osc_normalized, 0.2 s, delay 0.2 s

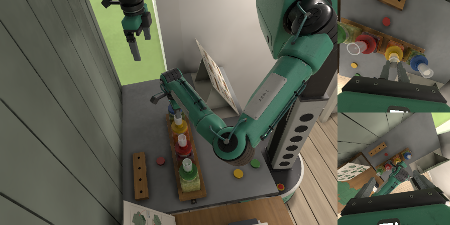R 594 187 613, 0 0 -100, -20 -98 0, 110. L 515 174 239, 0 0 -100, 33 -95 0, 22. Base. Camera 430 874 1062, 11 -65 -75, -99 -2 -13

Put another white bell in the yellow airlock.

[0.000, 0.000, 0.000, 0.000, 0.000, 0.000, -1.00, 0.000, -0.002, -0.007, 0.000, 0.000, 0.000, 0.71, 0.000, 0.000, 0.000]
